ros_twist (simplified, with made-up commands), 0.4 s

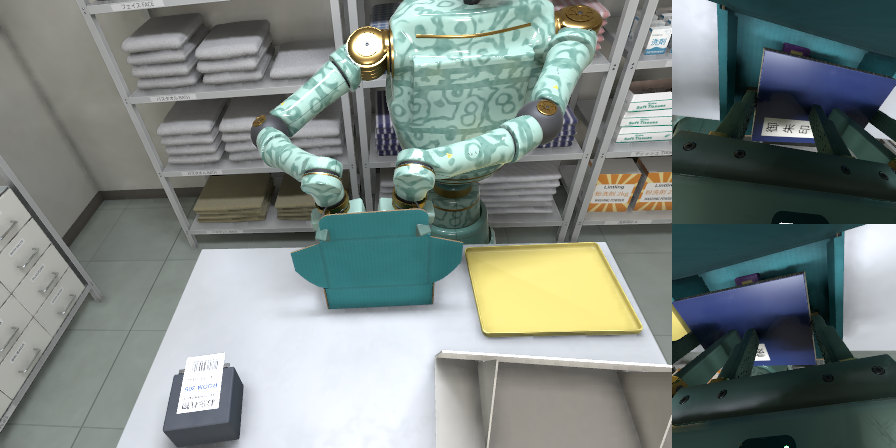R 458 -303 115, -1 19 -98, 1 -98 -19, 64. L 457 -202 113, -1 -19 -98, 1 -98 19, 64. Base. Camera 1165 -232 827, -74 -10 -66, -4 99 -11

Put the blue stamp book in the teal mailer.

right_twist: {linear: {x: 0.007, y: 0.003, z: -0.033}, angular: {x: -0.01, y: -0.01, z: -0.01}}
right_gripper: {position: 0.062}
left_twist: {linear: {x: 0.008, y: 0.002, z: -0.034}, angular: {x: -0.01, y: -0.04, z: 0.00}}
left_gripper: {position: 0.062}
cmd_vel: {linear: {x: 0.000, y: 0.000}, angular: {z: 0.000}}
